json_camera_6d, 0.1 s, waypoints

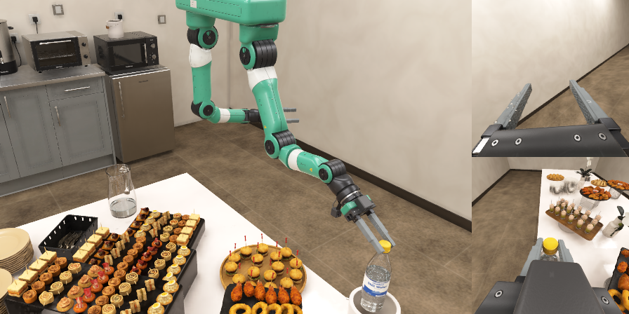R 385 230 1025, 46 78 -44, -86 26 -44, 31. L 282 -200 1890, 100 -3 2, 3 65 -76, 80. Base. Camera 994, 1 -89 -45
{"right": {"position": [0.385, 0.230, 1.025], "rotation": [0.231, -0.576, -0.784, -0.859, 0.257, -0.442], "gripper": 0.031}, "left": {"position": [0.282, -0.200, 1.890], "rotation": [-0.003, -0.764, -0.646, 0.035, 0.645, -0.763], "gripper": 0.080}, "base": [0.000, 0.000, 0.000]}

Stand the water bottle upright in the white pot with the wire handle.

{"right": {"position": [0.385, 0.278, 1.049], "rotation": [0.265, -0.585, -0.766, -0.852, 0.231, -0.471], "gripper": 0.000}, "left": {"position": [0.282, -0.200, 1.889], "rotation": [-0.005, -0.763, -0.647, 0.025, 0.646, -0.763], "gripper": 0.080}, "base": [0.000, 0.000, 0.000]}
